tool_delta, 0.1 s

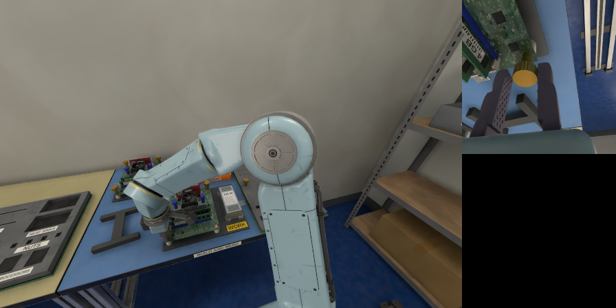R -200 479 298, 0 100 0, 20 0 -98, 29. Camera 526, 0 53 85, 100 0 0

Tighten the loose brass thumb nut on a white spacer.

R506498500500500448500
